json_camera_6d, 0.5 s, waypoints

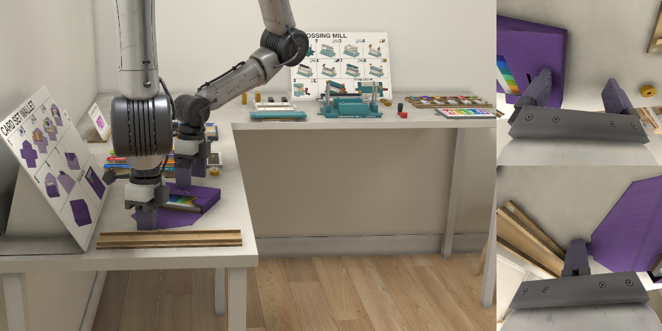R -222 131 1445, -2 96 28, 32 -26 91, 0. L -145 30 1683, -2 96 27, 33 -25 91, 85. Base. Camera 1384, 1 -95 -31
{"right": {"position": [-0.222, 0.131, 1.445], "rotation": [-0.949, -0.107, 0.298, 0.316, -0.255, 0.914], "gripper": 0.000}, "left": {"position": [-0.145, 0.030, 1.683], "rotation": [-0.943, -0.108, 0.313, 0.331, -0.250, 0.910], "gripper": 0.085}, "base": [0.000, 0.000, 0.000]}

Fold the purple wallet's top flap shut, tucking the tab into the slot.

{"right": {"position": [-0.220, 0.127, 1.451], "rotation": [-0.949, -0.107, 0.296, 0.314, -0.263, 0.912], "gripper": 0.000}, "left": {"position": [-0.143, 0.033, 1.686], "rotation": [-0.943, -0.105, 0.315, 0.331, -0.268, 0.905], "gripper": 0.085}, "base": [0.000, 0.000, 0.000]}
